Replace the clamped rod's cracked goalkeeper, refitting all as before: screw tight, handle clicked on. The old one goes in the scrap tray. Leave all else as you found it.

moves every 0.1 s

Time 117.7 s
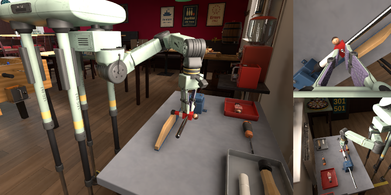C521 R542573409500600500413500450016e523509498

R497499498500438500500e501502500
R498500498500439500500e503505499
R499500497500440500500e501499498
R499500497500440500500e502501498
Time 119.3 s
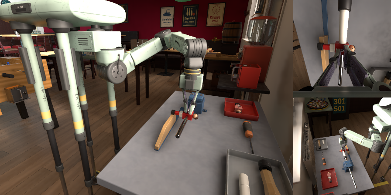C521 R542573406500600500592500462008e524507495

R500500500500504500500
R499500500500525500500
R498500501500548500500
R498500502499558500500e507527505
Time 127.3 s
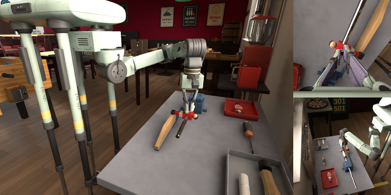C521 R543573409500600500402500518007e528526498

R504500499500561500500e502502498
R503500499500560500500e501497497
R503500498500562500500e501498499
R502500498500561499500
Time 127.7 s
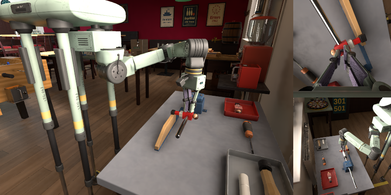C521 R544573408499600500452500588007e529525497

R502500497500561499500e501498499
R501500497500561500500
R500500497500560500500e503504497
R500500497500561500500e501497498
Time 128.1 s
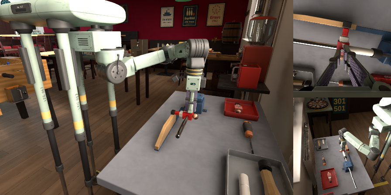C521 R544573407499600500538500592007e530527495

R499500497499561499500e500497499
R499500498499557499500
R499500499500536500500
R500500499500514500500
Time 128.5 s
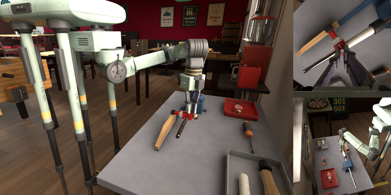C521 R544573406499600500587501550007e531528495

hold
hold
R501500500500500500508
hold
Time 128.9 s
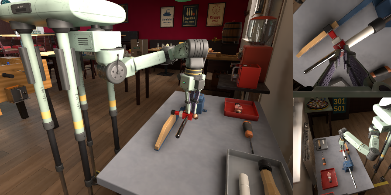C521 R544573406499600500587501549009e531528495

hold
hold
R500500501500486500500
R501500501500462500500
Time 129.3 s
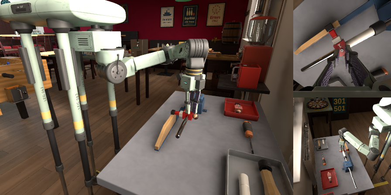C521 R544573407499600500579501562015e531528495

R502500502500445500500
R502500503500441500500
R501500503500438500500
R500500503500438500500
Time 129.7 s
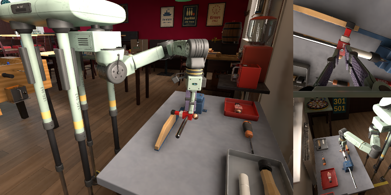C521 R545574408500600500503500600015e528521496

R499499503500439500500
R499499503500439500500
R498500503500439500500
R497500503500439500500e493488503
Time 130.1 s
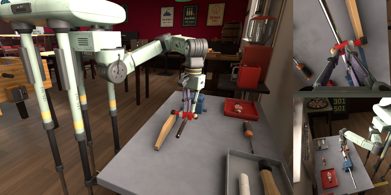C521 R544573409500600500424500565015e525512497

R497500502500438500500e496494502
R497500501499440500500e498500502
R497500500499440500500e498499502
R497500500500439501500e499497500
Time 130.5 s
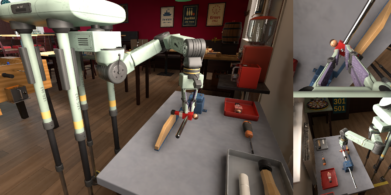C521 R543573409500600499402500481015e523510498

R497500499500439501500e500498499
R497500498500439500500e500499499
R498500497500439500500e501500498
R498500497500438500500e503504498
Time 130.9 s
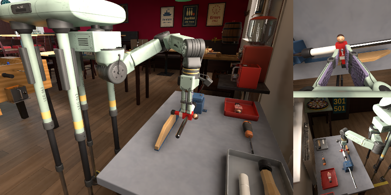C521 R542573408500600499453499412015e523510497

R499500497500439500500e502500498
R500500497500438500500e503502497
R500500497500439501500e502499497
R501500497500438501500e503502497
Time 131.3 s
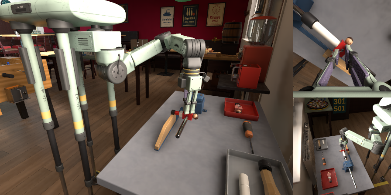C521 R541573407499600499540500408015e524510496

R502500497500439500500e502499497
R502500497500439500500
R502500498500452500500
R501500500500476500500
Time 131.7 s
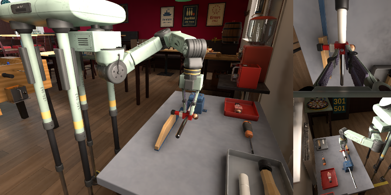C521 R542573406500600500592500460015e524506495

R500500501500494500492
R500500500
R500500500500500500500
hold
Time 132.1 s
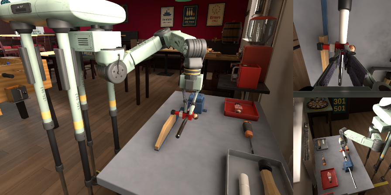C521 R542573406500600500593500462008e523505495

R500500500500513500500
R499500501500537500497e506517503
R498500502500555500500
R498500502500560500500
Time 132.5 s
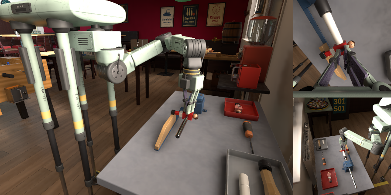C521 R542573407500600500557500418008e525511496

R499500503500560500500
R499500503500561500500e506525503
R500500503500560500500
R501500503500562500500
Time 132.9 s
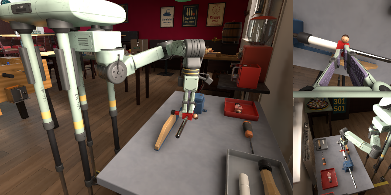C521 R541573408500600500472500404008e528521497

R501500503500562500500
R502500503500561500500e501510502
R503500503499562500500e499504501
R503500502500561500500
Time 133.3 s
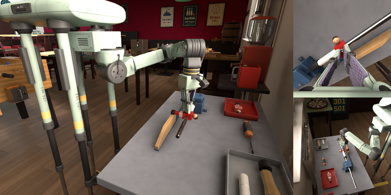C521 R542573409500600500408499462008e528526498

R503500501500561500500e499497501
R504500500500562500500
R504500500500560500500e500498500
R503500499500560500500e500495499
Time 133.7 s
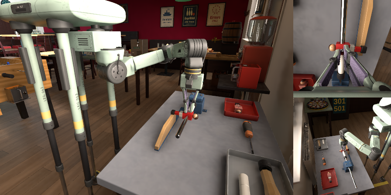C521 R544574409499600500413499549008e529526497

R503500498500560499500
R503500498500561499500e502500497
R502500497500561500500e501496498
R502500497500560500500
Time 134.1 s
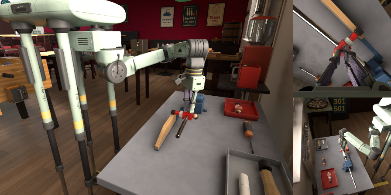C521 R544574408499600500483500599008e529526496

R501500497500560500500e502499497
R500500497499562499500e500497499
R499500497499561499500
R499500497500562500500
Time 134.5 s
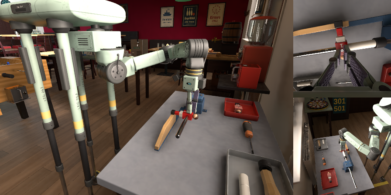C521 R544574407499600500567501575008e530527495

R499500498500548500500
R500500499500524500500
hold
hold
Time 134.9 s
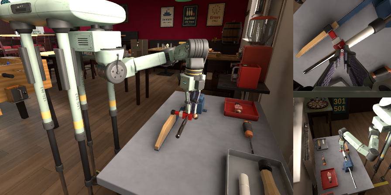C521 R544574406499600500587501549008e532530494

R501500500499500499508
hold
R500500500500499500500
hold
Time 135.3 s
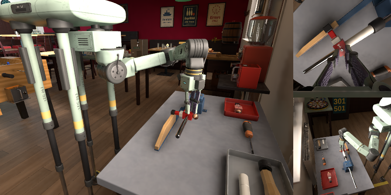C521 R544574406500600500587500549016e532530494

R500500500500495500500
R501500501500475500500
R502500502500453500500
R502500503500441500500
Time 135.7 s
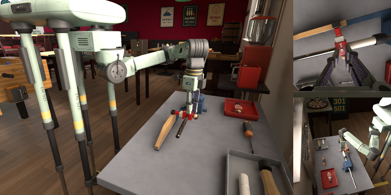C521 R544574407500600500556500583016e531528495

R501500503500439500500
R500500503500439500500
R500500503500440500500
R499500504500440500500
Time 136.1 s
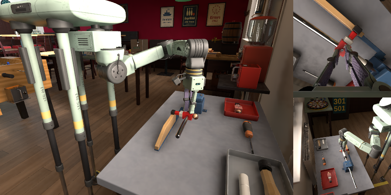C521 R544574408500600500471500596016e528520497

R499500503500438500500
R498500502499438500500
R498499502499440500500e489477502
R497499502500440501500e494487501
